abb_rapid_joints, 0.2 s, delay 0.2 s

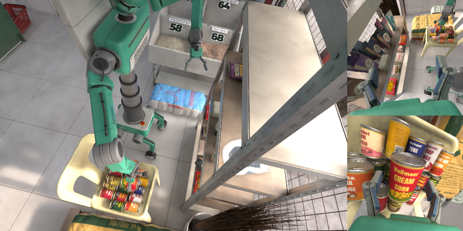R joints 68 60 29 89 41 24 67, 225 -582 573, -3 -16 -99, 15 -98 16, 94. L joints 113 46 51 128 62 13 32, 439 90 1018, 28 -73 -62, -94 -35 0, 116. Torso joints 368. Base. Camera 451 -815 1844, -6 54 -84, 96 26 9
T_ROB_R: MoveAbsJ [67.9,59.9,29.3,89.2,41.3,23.8,67.4], vmax, fine, tool0;
T_ROB_R: g_MoveTo 94.0;
T_ROB_L: MoveAbsJ [113.1,46.1,50.7,128.2,61.5,13.0,31.6], vmax, fine, tool0;
T_ROB_L: g_MoveTo 116.0;
Set_torso [368.2];
Set_base [0.0,0.0,0.0];

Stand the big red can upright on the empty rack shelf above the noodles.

T_ROB_R: MoveAbsJ [61.9,56.0,31.2,82.2,41.7,20.0,69.2], vmax, fine, tool0;
T_ROB_L: MoveAbsJ [113.1,46.2,50.7,128.3,61.5,13.0,31.6], vmax, fine, tool0;
Set_base [0.0,0.1,0.0];
